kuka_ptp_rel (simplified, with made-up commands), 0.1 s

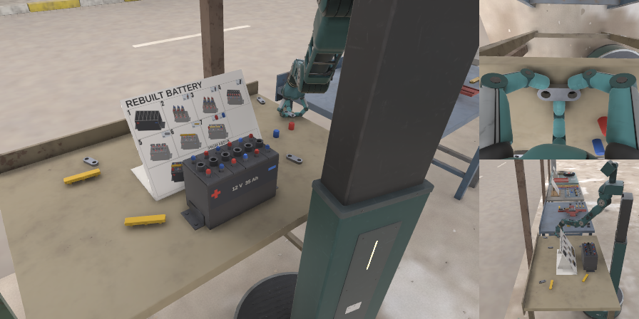R joints 23 32 51 9 -44 166, 580 -202 -3, 0 0 -100, -97 24 0, 32, tips 0 -24 135, 20 11 135, -22 13 136. Torso joints 768. Base. Camera -535 470 664, 76 -30 -57, -36 -93 1

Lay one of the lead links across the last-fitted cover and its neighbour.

PTP_REL {A1 -0.01, A2 -0.44, A3 2.30, A4 -0.28, A5 -1.83, A6 0.40}
GRIP(15.4)
